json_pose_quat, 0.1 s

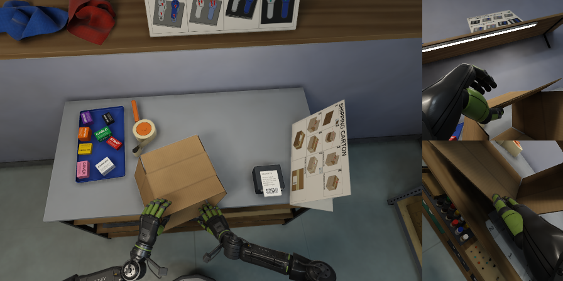R 425 -150 -11, 6 1 -100, 90 42 6, 28, tips 55 104 74, 27 144 97, 3 150 105, -18 145 98, -40 123 85. L 472 15 229, 71 -52 -47, -54 1 -84, 41, tips 14 -19 125, 21 -74 126, 4 -75 125, -12 -75 122, -28 -77 110. Base. Camera 244 -113 1237, 44 -5 -90, -9 -100 1
{"right": {"position": [0.425, -0.150, -0.011], "rotation": [0.023, 0.537, 0.843, 0.023], "gripper": 0.028, "thumb": [0.055, 0.104, 0.074], "index": [0.027, 0.144, 0.097], "middle": [0.003, 0.150, 0.105], "ring": [-0.018, 0.145, 0.098], "little": [-0.040, 0.123, 0.085]}, "left": {"position": [0.472, 0.015, 0.229], "rotation": [0.157, -0.502, 0.693, -0.492], "gripper": 0.041, "thumb": [0.014, -0.019, 0.125], "index": [0.021, -0.074, 0.126], "middle": [0.004, -0.075, 0.125], "ring": [-0.012, -0.075, 0.122], "little": [-0.028, -0.077, 0.110]}, "base": [0.000, 0.000, 0.000]}

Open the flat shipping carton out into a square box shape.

{"right": {"position": [0.406, -0.143, 0.007], "rotation": [0.012, 0.542, 0.840, 0.009], "gripper": 0.023, "index": [0.027, 0.143, 0.097], "middle": [0.003, 0.141, 0.113], "ring": [-0.018, 0.145, 0.097], "little": [-0.040, 0.121, 0.086]}, "left": {"position": [0.464, 0.026, 0.230], "rotation": [0.133, -0.522, 0.681, -0.496], "gripper": 0.039, "thumb": [0.015, -0.021, 0.124], "ring": [-0.012, -0.074, 0.122]}}
